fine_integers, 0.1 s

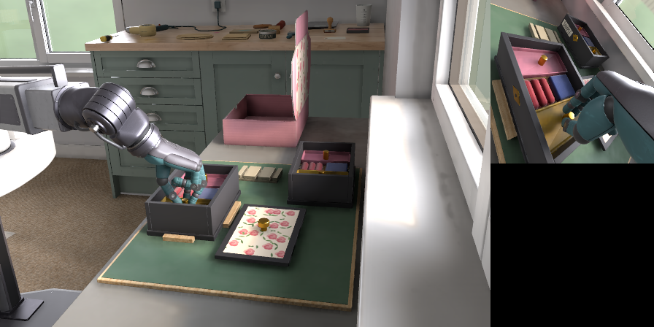R 630 -180 72, 2 0 -100, 83 55 2, 7, tips 14 36 122, 23 55 121, 6 60 123, -9 29 69, -18 31 61. Base. Camera 939 -1020 502, -20 90 -38, 98 20 -4
63026,-17959,7187,14797,27489,166,682,1445,3558,12160,2343,5466,12113,582,6014,12345,-858,2923,6888,-1818,3053,6131,0,0,0

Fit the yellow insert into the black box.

62957,-17948,7303,14798,27494,169,961,1446,3461,12160,2342,5674,12215,582,6173,12346,-777,2922,6898,-1675,3055,6129,0,4,0
